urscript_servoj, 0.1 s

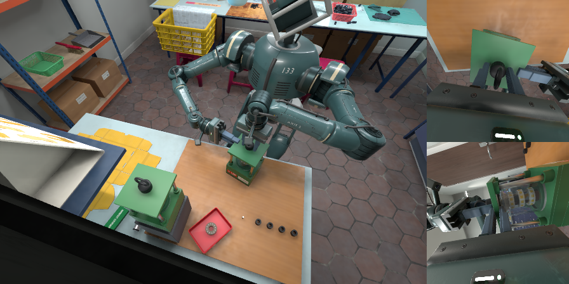R joints 63 43 -79 106 -16 31 -6, 416 34 194, -4 100 0, 0 0 -100, 9. L joints 101 31 -83 105 102 -99 -101, 412 91 219, 0 1 -100, 5 -100 -1, 38. Torso joints 346. Base. Camera 823 243 816, -46 -37 -81, -61 79 -1
servoj([1.0951, 0.7566, -1.3871, 1.8511, -0.2787, 0.5387, -0.1060]) # right
rq_move(234) # right
servoj([1.7569, 0.5419, -1.4549, 1.8387, 1.7826, -1.7356, -1.7668]) # left
rq_move(168) # left
set_torso([0.346])
set_base([0.000, 0.000, 0.0000])

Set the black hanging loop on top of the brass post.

servoj([1.0971, 0.7566, -1.3896, 1.8507, -0.2818, 0.5385, -0.1059]) # right
rq_move(255) # right
servoj([1.7538, 0.5400, -1.4525, 1.8356, 1.7791, -1.7374, -1.7958]) # left
rq_move(159) # left
set_base([0.000, 0.000, 0.0001])
